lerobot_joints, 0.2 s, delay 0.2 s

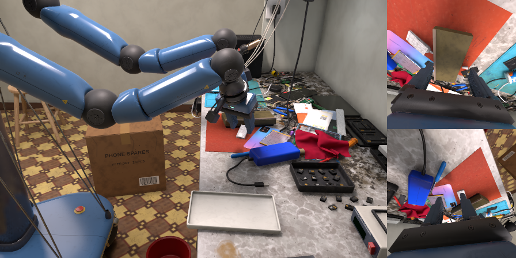R joints -2 51 66 23 -99 -48, 741 -112 81, 25 39 -88, -84 55 0, 41. L joints -13 55 55 -5 -91 20, 770 72 66, 34 1 -94, -12 99 -4, 85. Torso joints 469. Camera 631 -881 474, -3 88 -47, 100 3 0
{"right_j1.pos": -1.6, "right_j2.pos": 50.5, "right_j3.pos": 65.8, "right_j4.pos": 23.0, "right_j5.pos": -98.9, "right_j6.pos": -48.1, "right_grip.pos": 44, "left_j1.pos": -13.2, "left_j2.pos": 55.4, "left_j3.pos": 55.4, "left_j4.pos": -4.8, "left_j5.pos": -91.2, "left_j6.pos": 19.8, "left_grip.pos": 90, "t1.pos": 468.8}

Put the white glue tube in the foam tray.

{"right_j1.pos": -7.9, "right_j2.pos": 57.8, "right_j3.pos": 50.0, "right_j4.pos": 23.6, "right_j5.pos": -91.8, "right_j6.pos": -54.2, "right_grip.pos": 44, "left_j1.pos": -6.5, "left_j2.pos": 49.1, "left_j3.pos": 73.0, "left_j4.pos": -2.6, "left_j5.pos": -102.2, "left_j6.pos": 13.0, "left_grip.pos": 90, "t1.pos": 468.8}
